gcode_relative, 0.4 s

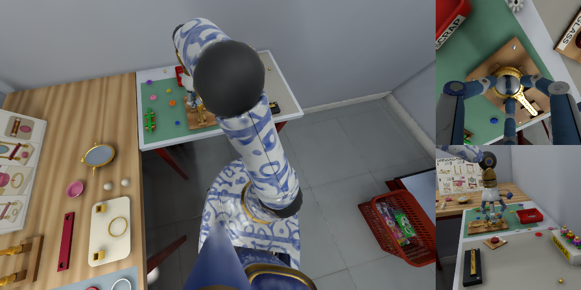R 429 303 38, 0 -1 -100, -73 -68 1, 44, tips 0 -29 145, 26 15 145, -24 18 145. Camera -3 158 578, 39 5 -92, 13 -99 0

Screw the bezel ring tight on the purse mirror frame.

G91 G1 X1.0 Y0.8 Z14.1 A0.6 B-0.5 C0.3 S102.5
M100 (thumb) 0.0 -14.8 0.2
M100 (index) 13.5 8.4 -0.6
M100 (middle) -14.5 7.9 -0.6
